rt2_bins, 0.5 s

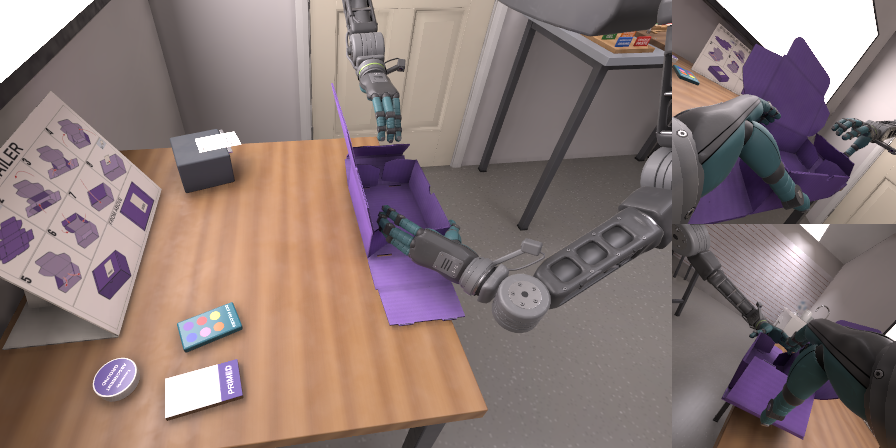R 376 26 839, 10 51 -86, 17 84 52, 96, tips 15 -13 123, 21 105 124, 4 106 125, -13 107 122. L 410 240 796, -18 -96 -19, -93 23 -29, 96, tips 15 22 118, 21 -114 119, 6 -116 119, -5 -116 116. Base. Camera 742 674 1275, -26 -67 -69, -94 34 2

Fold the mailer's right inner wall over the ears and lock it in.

0 128 126 113 136 126 130 34 128 142 130 128 117 129 128 118 127 128 119 128 128 128 128 128 128 128 0 128 125 129 128 130 129 128 129 129 128 128 128 128 128 128
